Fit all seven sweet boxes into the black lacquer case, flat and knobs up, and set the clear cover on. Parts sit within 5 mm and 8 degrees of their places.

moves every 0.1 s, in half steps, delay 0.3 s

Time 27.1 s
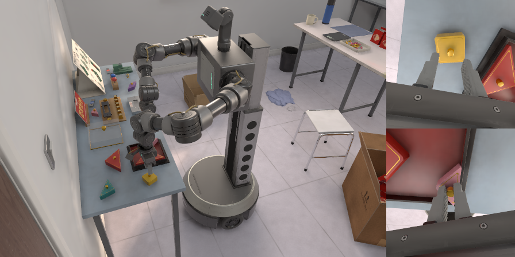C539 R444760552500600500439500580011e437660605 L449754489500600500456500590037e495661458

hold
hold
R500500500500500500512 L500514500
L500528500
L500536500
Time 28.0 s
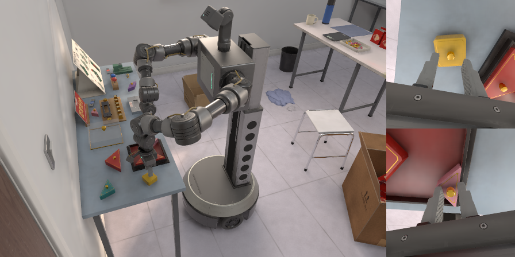C539 R444761552500600500439500580023e437661605 L449758489500600500456500590037e494664458

R475452571500520500500
R467468595500524500500
R463482604501524498500
R464494607501524498500
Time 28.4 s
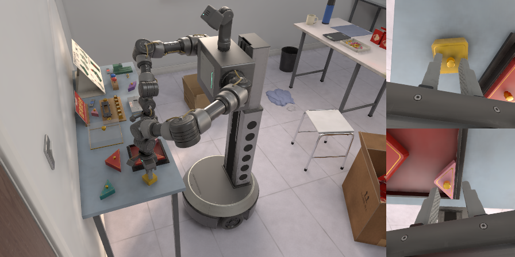C539 R443754555500600500443500582036e436655609 L449763489500600500456500590020e494667458

R464498607500524500500
R464500607500524500500
R464500607501522498500e483492601 L502494501
R464500607503524500500 L502476501
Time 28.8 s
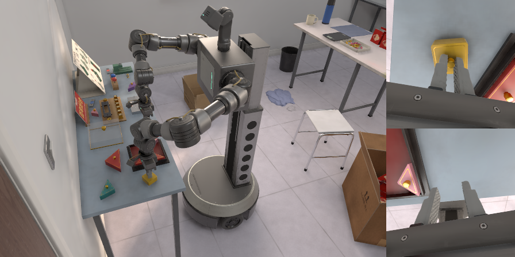C539 R436749575500600500458500591036e428651629 L448763489500600500456500590012e494667458

R464500607502524501500 L500452503500502500500
R465500606500524500500 L495428521498514499500e493450510
R464500607500524500500 L490416545498528499500e481422526
R464500607500522500500 L482430576498546499500e464428543
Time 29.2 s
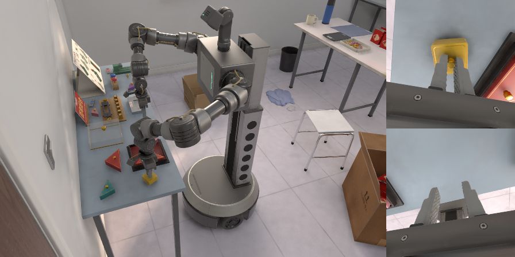C539 R429749597500600500474500597036e424650650 L449761489500600500455500590012e494666458

R462500609500522500500 L478456598500562500500e449454557
R462498606500524500500 L476480611500570500500
R463500604503524500500 L476494611500570500500
R465500606503524500500 L476500614500572500500
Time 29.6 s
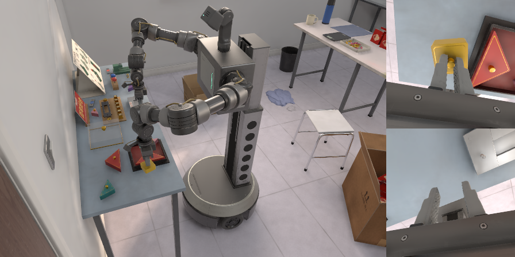C539 R421749619500600500490500600036e425650673 L447747497500600500473500596012e491654463

R465500606500524500500e534502582 L474502613502570501500
R464500607500524500500e536500576 L475508608502568501500
R462500606500524500500 L480514599500562500500
R463498604502522501500e536518569 L486522574500550500500
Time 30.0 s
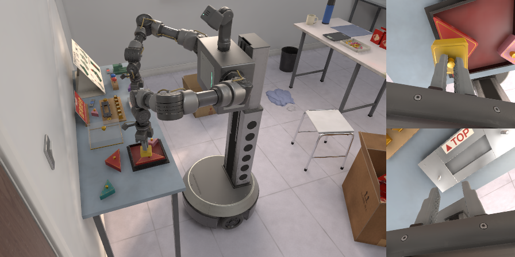C539 R414749641500600500507500600036e430651692 L442744520500600499523501597012e478650478

R463500604502522501500e538524567 L490526545500534500500
R465500606500524500500 L496518519502518501500
R463498604500524500500 L498506506
R463498604502524501500
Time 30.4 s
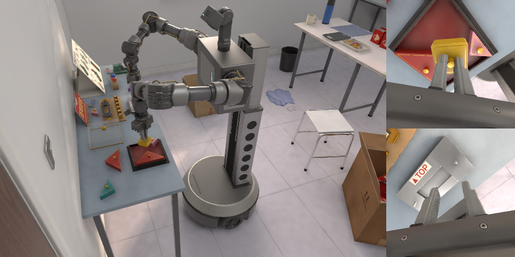C539 R406749663500600500524500597036e438653708 L438747540500600499562501578012e468651494

R465502606502524501500 L501500498500500500500
R466508601502522501500 L500500500
R469512594502522501500
R475518568502516501500
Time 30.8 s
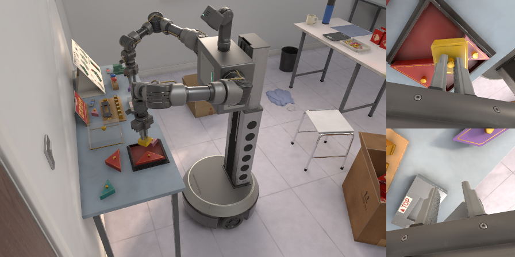C539 R399749685501600500540500592036e444656718 L437749542499600500568500573012e467653496

R485522544500512500500
R493514520
hold
R500500500502500501500
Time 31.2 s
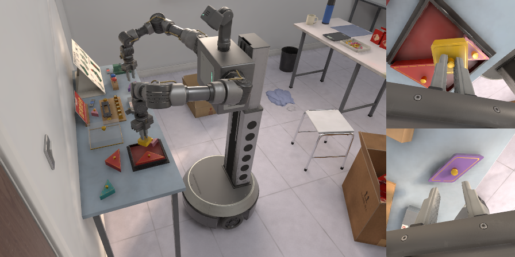C539 R393752704500600500553500585036e447659721 L437749543500600500568500573012e467653496

hold
hold
L500502500
L501506498
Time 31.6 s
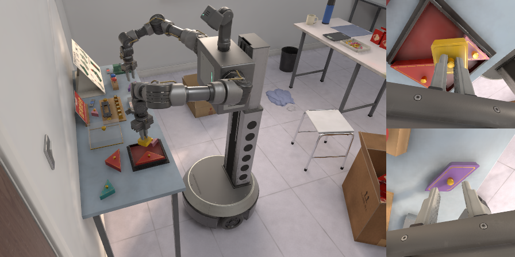C539 R392754706500600500555500583036e446661721 L437749542500600500568500573012e467653496

L501510498498500499500
L501512498
L503512500
L503512500
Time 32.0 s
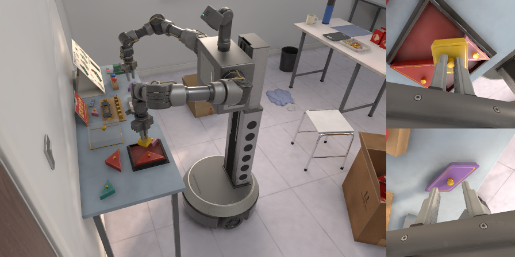C539 R392754706500600500555500583036e446661721 L437750542500600500568500573012e467653496

L501512498
L500512500501500498500
L500512500
L500512500
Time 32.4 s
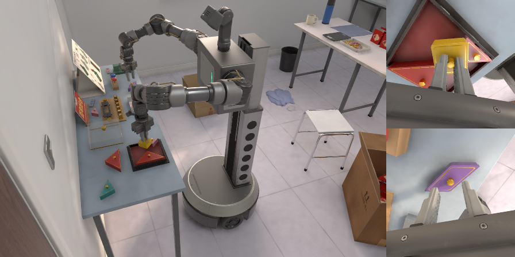C539 R392754706500600500555500583036e446661721 L437753542500600499568500573012e466655497

L500512500
L500512500
L500512500
L500510500
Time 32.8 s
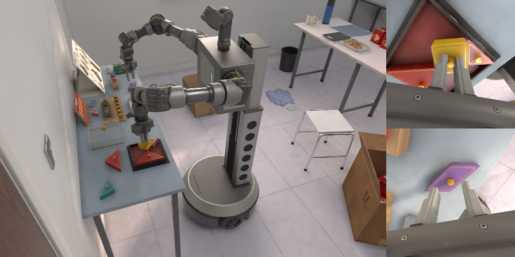C539 R392754706500600500555500583036e446661721 L437755542501600500568500573012e466657497

L500510500
L500510500
L502512501e497504508
L502512501
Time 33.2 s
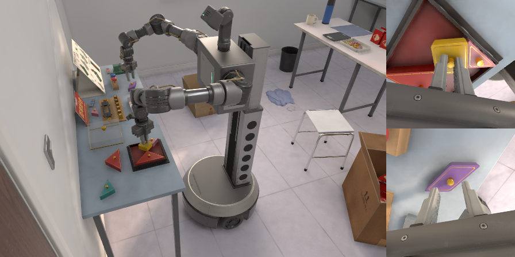C539 R392754706500600500555500583036e446661721 L437758542501600500568500573012e466659497

L501510498
L501508498
hold
L500502500
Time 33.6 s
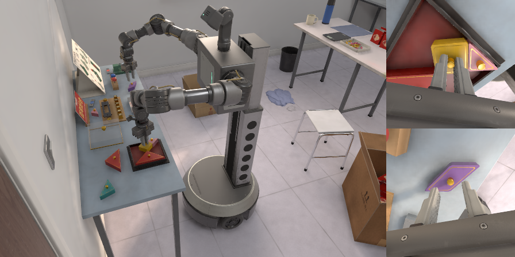C539 R392754706500600500555500583036e446661720 L437760542501600500568500573012e465660498

hold
hold
R498514499 L502500501500500500512
R498528499
R500536500 L500500500
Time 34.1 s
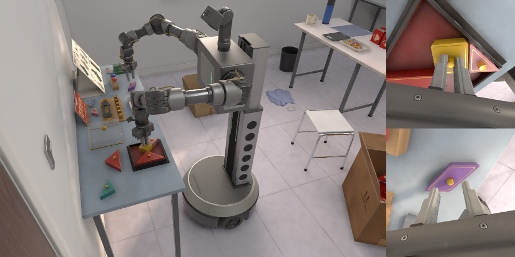C539 R392754706500600500555500583036e446661720 L437761542501600500568500573012e465661498

R500534500e497526500 L498496499500500500522
R500528500e499528502 L498478496
R502520501500500500464e499514502 L493460490500502500500
R502510501e500506503 L474456464
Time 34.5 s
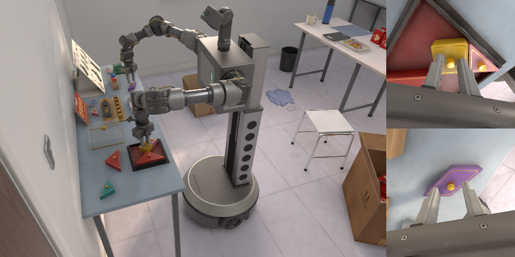C539 R392759706500600500555500583036e445663720 L437761542501600500568500573030e465661498

Re500502503 L452462433499502502500
L441476412500502500500
L436488408500504500500
L436498408500504500500
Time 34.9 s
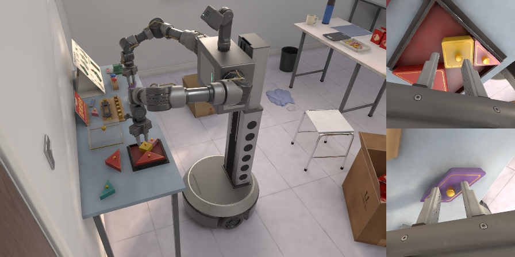C539 R392763706500600500555500583025e445666720 L434754538501600500569500572037e466656496

R500500500 L436498411
R500500500 L438500415499502502500
R500496500 L443500421499504502500
R500478500 L454500437
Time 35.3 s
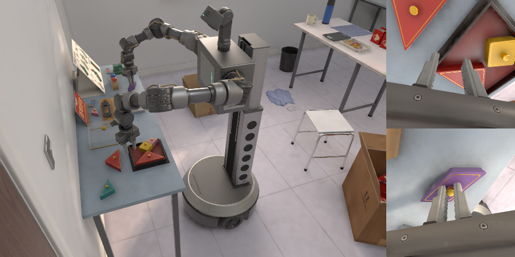C539 R392763706500600500555500583012e445667720 L420752519501600500571499571037e468655492

R501452496 L469498455
R502428477500496500500 L485498477e495514506
R503418455500490500500
R503432428500484500500
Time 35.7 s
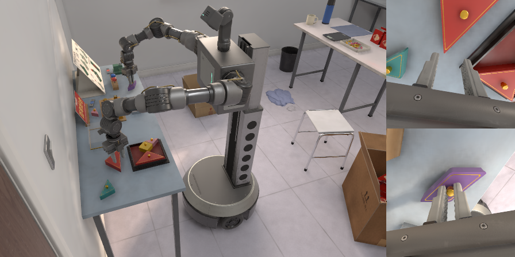C539 R392760706500600500555500583012e445666720 L409752504501600500572500569037e467657495

R505458415500480500500
R507482423501482498500
R504492444500486500500e484488478
R502498470e491488486
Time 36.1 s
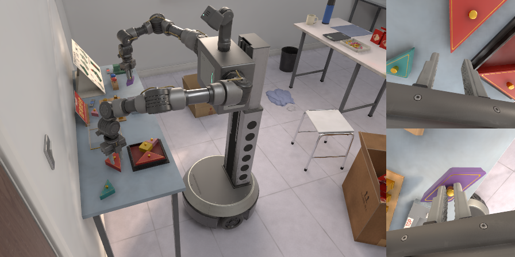C539 R392746695500600500548500588012e446659720 L408751502500600500572500569037e466659496

Re498494496 L500500500
R500498500498500499500
hold
R500500500
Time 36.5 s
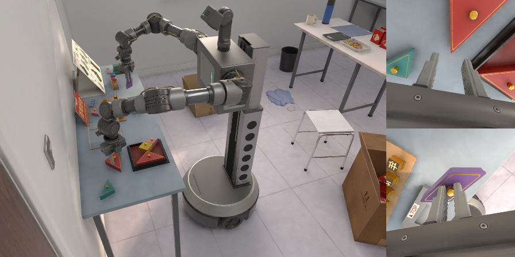C539 R393745685500600501541500591012e442657715 L408752502500600500572500569037e466659496

B504500505
B516500518
L500502497 B532501537
R491504491 B544502552
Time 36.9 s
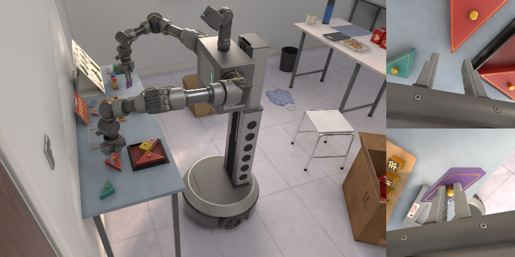C539 R393744686500600500541500591012e442657715 L408752502500600499572500569037e466659496

L494512488503500500500 B548502556
B545502551
L506494502 B534501540
B518501521
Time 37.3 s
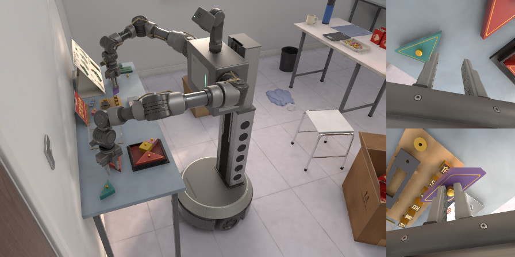C539 R369745661500600500530500596012e420657700 L407752481500600499563500578037e465659484

R509494511 L506490512
R511494513
hold
hold
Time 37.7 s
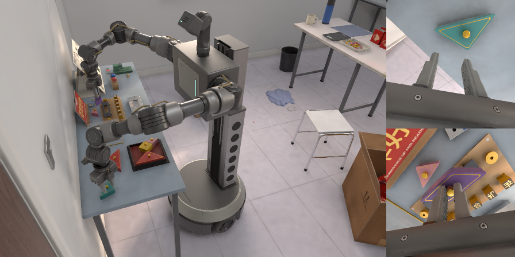C539 R352745637501600501520499598012e395657678 L407753462500600501555499583037e466659468

hold
hold
hold
hold
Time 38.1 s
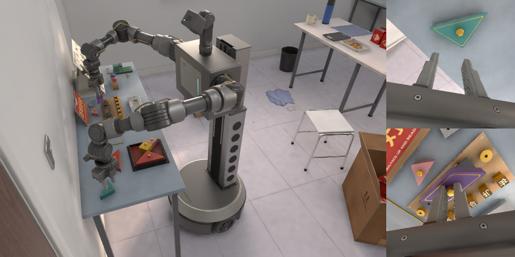C539 R353744639500600500520500598012e395657679 L408751464500600500555500583037e466659469

hold
L498502499
hold
R508494489 L493502510
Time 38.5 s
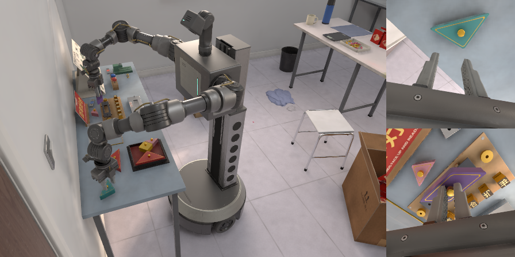C539 R353744639500600500520500598012e395657678 L408751464500600500555500583037e466659469

R521486471 L479506525
R536486444e494482481 L470510535
R551490421e489476465 L468512536
R561494406e484482454 L478508523
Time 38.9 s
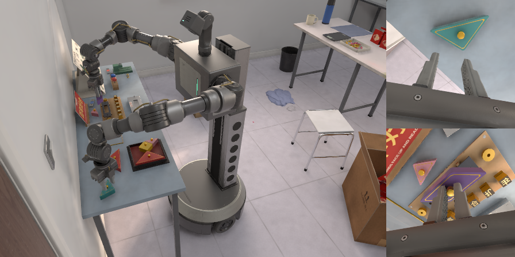C539 R354744638500600500520500598012e395657678 L406752465500600500555500583037e465659470

R564496403e482490447 L491504509
R565498401e480494439
R564498403e481494434
R564500403e483492425
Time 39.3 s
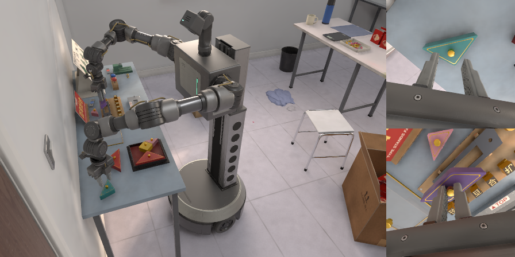C539 R364742621500600500520500598012e393653672 L401754471500600500555500583037e460663477

R564500403
R564500403
R564498403
R564500403e498482397
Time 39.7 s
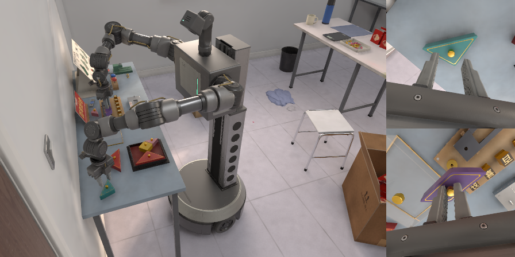C539 R377742601500600500520500598012e389651658 L401754471500600500555500583037e460663478

R565500401e505472395
R565498401e510482395
R564498403e513498398
R563500404e518502397
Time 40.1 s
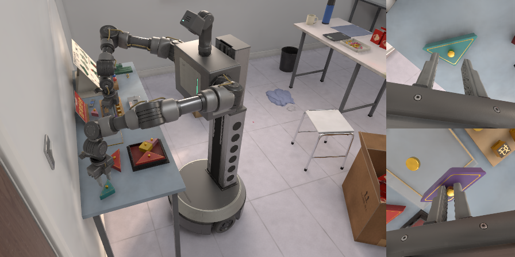C539 R390742581500600500520500598012e387650640 L401754471500600500555500583037e460663478

R563500404e524502399
R564500403e530504398
R564498403e536504400
R564500403
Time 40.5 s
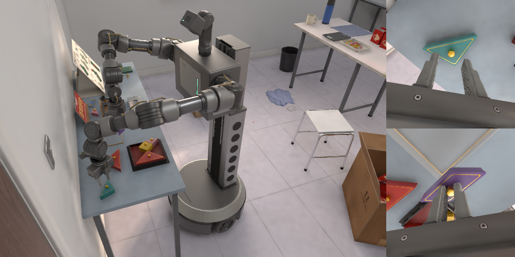C539 R403742561500600500520500598012e390648617 L401754471500600500555500583037e460663478

R564502403
R560510408
R557518413
R546528430
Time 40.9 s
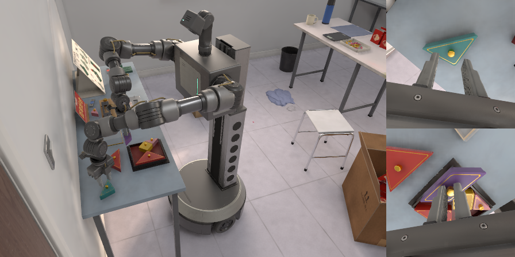C539 R416742541500600500520500598012e397649596 L401754471500600500555500583037e460663478

R529534457
R511528481
R502514494
hold
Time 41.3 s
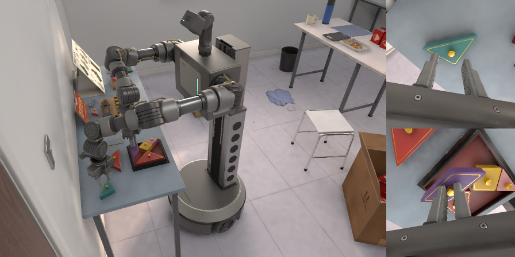C539 R427747524500600501520499598012e407653579 L401754471500600500555500583037e460663478

hold
hold
R499502502
R499508502
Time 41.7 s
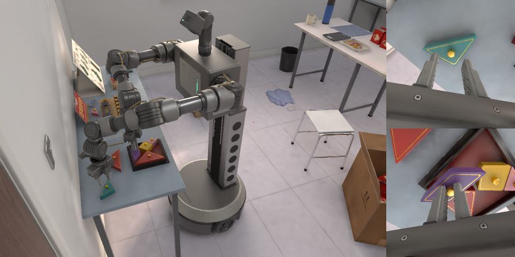C539 R427749523500600500520500598012e409656576 L401754471500600500555500583037e460663478

R500512500
R501512498
R500510500
R500510500
